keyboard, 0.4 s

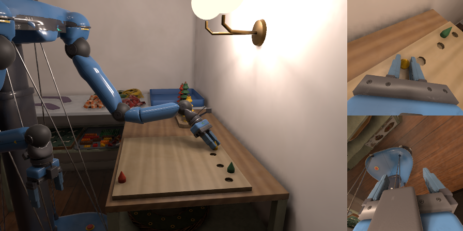R -439 513 721, 0 100 0, -31 0 -95, 94. L 189 437 990, 61 64 -47, -61 0 -79, 26. Base. Camera 1276, 0 29 96, 100 -1 0

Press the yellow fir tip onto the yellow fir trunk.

L> r25 x26
